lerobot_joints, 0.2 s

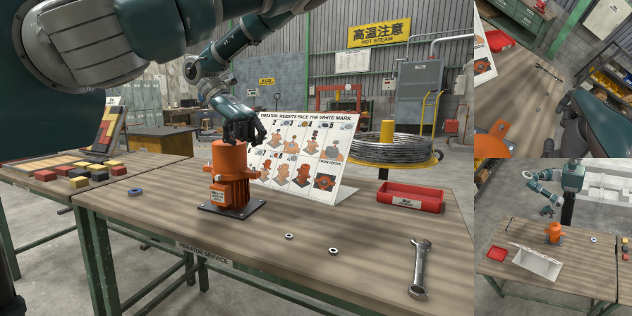R joints 115 32 -119 123 -85 103 -2, 412 -148 1060, 6 0 -100, -6 -100 0, 30, tips 16 16 107, 16 78 107, 6 44 74, -10 40 66, -21 39 59. Torso joints 765. Base. Camera -140 -499 1190, 81 54 -23, 55 -83 -4
{"j1.pos": 114.8, "j2.pos": 31.8, "j3.pos": -119.4, "j4.pos": 122.7, "j5.pos": -84.7, "j6.pos": 103.0, "j7.pos": -1.7, "grip.pos": 31, "thumb_x.pos": 15.7, "thumb_y.pos": 15.9, "thumb_z.pos": 106.9, "index_x.pos": 16.0, "index_y.pos": 77.7, "index_z.pos": 107.2, "middle_x.pos": 5.8, "middle_y.pos": 43.7, "middle_z.pos": 73.8, "ring_x.pos": -10.0, "ring_y.pos": 40.3, "ring_z.pos": 65.9, "little_x.pos": -21.0, "little_y.pos": 39.1, "little_z.pos": 59.4, "t1.pos": 765.1, "forward.pos": 0.0, "left.pos": 0.0, "turn_left.pos": 0.0}

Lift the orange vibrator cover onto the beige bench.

{"j1.pos": 117.3, "j2.pos": 23.9, "j3.pos": -118.1, "j4.pos": 113.3, "j5.pos": -79.1, "j6.pos": 102.6, "j7.pos": -7.8, "grip.pos": 31, "thumb_x.pos": 15.9, "thumb_y.pos": 15.0, "thumb_z.pos": 106.7, "index_x.pos": 16.1, "index_y.pos": 77.8, "index_z.pos": 107.2, "middle_x.pos": 5.7, "middle_y.pos": 43.6, "middle_z.pos": 73.4, "ring_x.pos": -10.0, "ring_y.pos": 40.3, "ring_z.pos": 65.9, "little_x.pos": -20.7, "little_y.pos": 39.1, "little_z.pos": 59.5, "t1.pos": 765.0, "forward.pos": 0.0, "left.pos": -0.1, "turn_left.pos": 0.0}
